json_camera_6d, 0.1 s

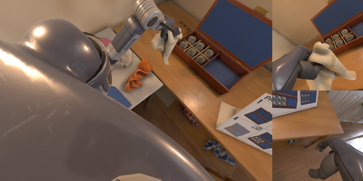R 513 450 467, -17 35 92, 98 17 11, 62, tips 15 8 124, 24 85 125, 6 85 125, -10 40 66, -21 39 60. L 144 -269 540, 12 24 96, -66 74 -11, 0, tips 24 -54 116, 20 -72 125, 4 -47 126, -12 -52 122, -28 -102 103. Base. Head 44 68. Camera 1465, 0 -37 -93
{"right": {"position": [0.513, 0.450, 0.467], "rotation": [0.120, -0.922, 0.368, 0.979, 0.172, 0.113], "gripper": 0.062, "thumb": [0.015, 0.008, 0.124], "index": [0.024, 0.085, 0.125], "middle": [0.006, 0.085, 0.125], "ring": [-0.010, 0.040, 0.066], "little": [-0.021, 0.039, 0.060]}, "left": {"position": [0.144, -0.269, 0.540], "rotation": [0.742, 0.622, -0.250, -0.660, 0.744, -0.106], "gripper": 0.000, "thumb": [0.024, -0.054, 0.116], "index": [0.020, -0.072, 0.125], "middle": [0.004, -0.047, 0.126], "ring": [-0.012, -0.052, 0.122], "little": [-0.028, -0.102, 0.103]}, "base": [0.000, 0.000, 0.000], "head": [0.764, 1.188]}

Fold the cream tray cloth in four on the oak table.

{"right": {"position": [0.514, 0.451, 0.467], "rotation": [0.120, -0.923, 0.366, 0.978, 0.173, 0.116], "gripper": 0.062, "thumb": [0.015, 0.009, 0.124], "index": [0.024, 0.085, 0.125], "middle": [0.006, 0.085, 0.125], "ring": [-0.010, 0.041, 0.066], "little": [-0.021, 0.039, 0.060]}, "left": {"position": [0.146, -0.268, 0.540], "rotation": [0.741, 0.624, -0.247, -0.661, 0.743, -0.106], "gripper": 0.000, "thumb": [0.021, -0.070, 0.106], "index": [0.020, -0.058, 0.122], "middle": [0.005, -0.035, 0.119], "ring": [-0.012, -0.052, 0.122], "little": [-0.028, -0.102, 0.103]}, "base": [0.004, 0.022, 0.000], "head": [0.764, 1.188]}
